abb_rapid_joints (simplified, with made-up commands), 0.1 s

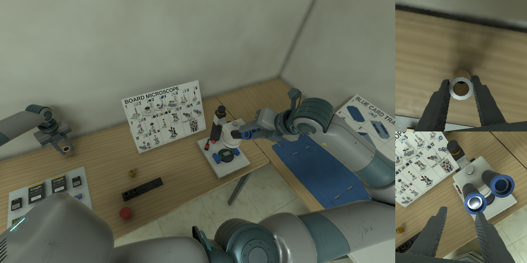R joints 113 99 -78 141 -83 86 -104, 404 -439 388, 54 11 -83, -43 -82 -38, 48. L joints 84 31 -107 59 96 -70 57, 749 316 45, 0 1 -100, 49 -87 0, 36. Torso joints 747. Base. Camera 48 -98 909, 59 -24 -77, -29 -96 8
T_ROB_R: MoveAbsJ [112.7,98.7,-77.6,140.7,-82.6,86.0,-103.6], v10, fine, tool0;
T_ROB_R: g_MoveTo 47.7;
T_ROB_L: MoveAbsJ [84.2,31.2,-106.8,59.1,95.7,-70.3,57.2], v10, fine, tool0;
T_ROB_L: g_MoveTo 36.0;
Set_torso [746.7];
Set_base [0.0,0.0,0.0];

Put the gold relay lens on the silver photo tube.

T_ROB_R: MoveAbsJ [108.5,86.8,-79.2,143.8,-85.5,85.6,-90.9], v500, fine, tool0;
T_ROB_L: MoveAbsJ [83.7,31.3,-106.7,58.9,95.9,-69.9,56.9], v30, fine, tool0;
T_ROB_L: g_MoveTo 26.0;
Set_base [0.2,0.1,0.0];
